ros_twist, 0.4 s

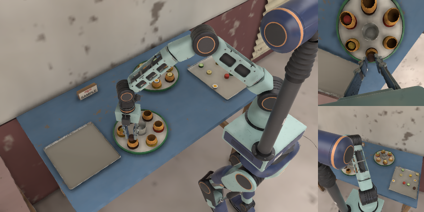R 381 448 87, 0 0 -100, -75 -66 0, 26. Base. Camera -358 866 1217, 52 -41 -75, -63 -78 -1

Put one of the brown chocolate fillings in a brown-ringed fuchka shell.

twist: {linear: {x: -0.007, y: -0.006, z: -0.051}, angular: {x: 0.00, y: 0.00, z: 0.00}}
gripper: {position: 0.026}
cmd_vel: {linear: {x: 0.000, y: 0.000}, angular: {z: 0.000}}
